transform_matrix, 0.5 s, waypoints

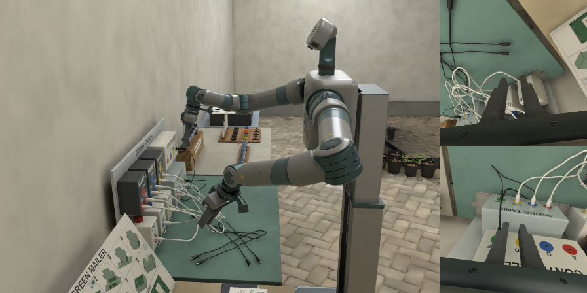R 680 -238 265, 25 0 -97, 1 100 0, 20. L 495 403 195, 47 -34 -81, 58 82 0, 25. Base. Camera 288 1671 887, 11 -94 -31, -99 -11 -3
right matrix: -0.969 0.010 0.246 0.680 0.010 1.000 -0.004 -0.238 -0.246 -0.001 -0.969 0.265; gripper: 0.020
left matrix: -0.665 0.579 0.471 0.495 0.470 0.815 -0.338 0.403 -0.580 -0.004 -0.815 0.195; gripper: 0.025
base: 0.000 0.000 0.000

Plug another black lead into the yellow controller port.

right matrix: -0.982 -0.022 0.189 0.547 -0.022 1.000 0.002 -0.071 -0.189 -0.002 -0.982 0.232
left matrix: -0.666 0.579 0.471 0.495 0.469 0.815 -0.339 0.403 -0.580 -0.004 -0.814 0.195
